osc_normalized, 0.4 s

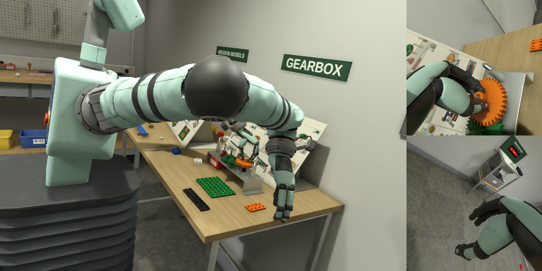R 367 -491 161, 0 0 -100, -57 -82 0, 46, tips 13 10 104, 20 69 105, 5 68 105. L 570 -119 102, 1 0 -100, -80 61 0, 10, tips 13 -26 105, 21 -48 105, 6 -49 105. Base. Camera -53 -849 466, 48 82 -30, 88 -46 13

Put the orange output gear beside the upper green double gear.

[0.000, 0.000, 0.000, 0.000, 0.000, 0.000, -0.14, 0.000, 0.000, 0.000, 0.000, 0.000, 0.000, 0.000, 0.000, 0.000, -0.004, 0.002, -0.037, 0.000, 0.000, 0.000, 1.00, 0.000, 0.000, 0.000, 0.000, 0.000, 0.000, 0.000, 0.000, 0.000, 0.000, 0.000, 0.000]
